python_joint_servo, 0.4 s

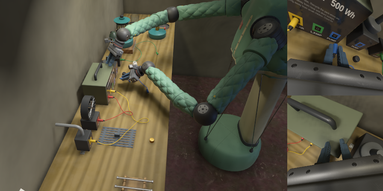R joints 76 11 -79 71 -117 60 20, 992 175 174, 44 37 -82, 65 -76 0, 26. L joints 50 44 -65 104 -164 54 77, 898 187 72, 82 -14 -55, 1 -96 27, 12. Torso joints 702. Base. Camera 608 1473 1037, 9 -75 -65, -99 -12 0
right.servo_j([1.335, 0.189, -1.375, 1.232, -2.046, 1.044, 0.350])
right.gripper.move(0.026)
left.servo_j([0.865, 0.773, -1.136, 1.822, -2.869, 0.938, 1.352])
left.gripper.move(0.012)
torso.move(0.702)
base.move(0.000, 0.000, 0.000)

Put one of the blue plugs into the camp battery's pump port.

right.servo_j([1.321, 0.179, -1.381, 1.208, -2.045, 1.031, 0.340])
left.servo_j([0.873, 0.745, -1.144, 1.747, -2.857, 0.892, 1.326])
left.gripper.move(0.000)
torso.move(0.700)
